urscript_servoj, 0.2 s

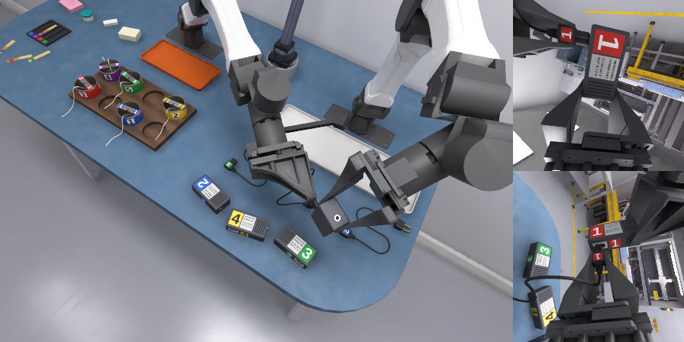R joints 56 50 60 -6 98 100, 449 302 198, 66 71 -23, 26 7 96, 20. L joints -22 7 85 42 42 -25, 490 353 249, 73 -50 -47, 49 86 -16, 45. Camera 731 338 687, -46 -24 -85, -55 83 6
servoj([0.9730, 0.8726, 1.0398, -0.1037, 1.7191, 1.7465]) # right
rq_move(187) # right
servoj([-0.3858, 0.1281, 1.4749, 0.7398, 0.7408, -0.4375]) # left
rq_move(103) # left

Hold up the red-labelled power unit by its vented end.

servoj([0.9737, 0.8726, 1.0316, -0.0967, 1.7187, 1.7642]) # right
rq_move(221) # right
servoj([-0.3817, 0.1281, 1.4748, 0.7533, 0.7511, -0.4403]) # left
rq_move(137) # left
